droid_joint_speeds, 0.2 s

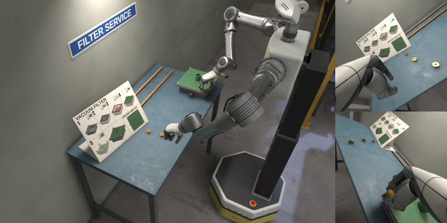R joints 79 44 -128 128 -1 -57 116, 456 -63 101, -1 1 -100, 86 51 0, 19, tips 15 32 134, 26 66 135, 7 68 135, -11 47 60. L joints 26 108 -82 123 -12 -18 111, 421 504 173, 0 0 -100, -100 0 0, 9, tips 16 -33 134, 16 -69 135, 7 -47 80, -11 -44 71. Torso joints 854. Base. Camera 10 1354 1250, 34 -65 -68, -88 -47 0

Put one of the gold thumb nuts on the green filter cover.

[-0.46, -0.43, 0.68, 0.16, 1.09, -1.85, 1.07, 0.96, 0.000, 0.000, 0.000, 0.000, 0.000, 0.000, 0.000, 0.000, 0.000, 0.000, 0.000, 0.000, 0.00, -0.01, 0.00, -0.01, -0.01, 0.00, 0.00, 0.91, 0.000, 0.000, 0.000, 0.000, 0.000, 0.000, 0.000, 0.000, 0.000, 0.000, 0.000, 0.000, 0.003, 0.000, 0.000, 0.00]
